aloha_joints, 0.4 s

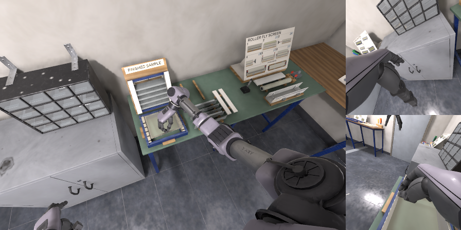R joints 28 22 62 65 -97 -64, 488 -313 111, -30 23 -93, 44 90 8, 0, tips 15 41 124, 21 54 125, 5 53 125, -12 43 56, -28 40 50. L joints 4 19 117 -164 83 -171, 469 222 217, 0 0 -100, -100 0 0, 96, tips 15 12 123, 26 -105 124, 5 -106 125, -16 -106 122, -40 -102 103. Torso joints 609. Base. Head -48 58. Camera 206 -51 887, 35 -39 -85, -74 -67 0
[0.069, 0.337, 2.050, -2.859, 1.452, -2.987, 1.00, 0.015, 0.012, 0.123, 0.026, -0.105, 0.124, 0.005, -0.106, 0.125, -0.016, -0.106, 0.122, -0.040, -0.102, 0.103, 0.488, 0.378, 1.084, 1.134, -1.693, -1.111, 0.00, 0.015, 0.041, 0.124, 0.021, 0.054, 0.125, 0.005, 0.053, 0.125, -0.012, 0.043, 0.056, -0.028, 0.040, 0.050, 0.609, 0.000, 0.000, 0.000, -0.838, 1.013]

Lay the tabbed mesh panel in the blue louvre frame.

[0.069, 0.337, 2.050, -2.859, 1.452, -2.987, 1.00, 0.015, 0.012, 0.123, 0.026, -0.105, 0.124, 0.005, -0.106, 0.125, -0.016, -0.106, 0.122, -0.040, -0.102, 0.103, 0.520, 0.366, 0.979, 1.121, -1.667, -1.176, 0.00, 0.019, 0.066, 0.113, 0.020, 0.040, 0.119, 0.005, 0.040, 0.118, -0.012, 0.043, 0.056, -0.028, 0.040, 0.050, 0.609, 0.000, 0.000, 0.000, -0.836, 1.013]
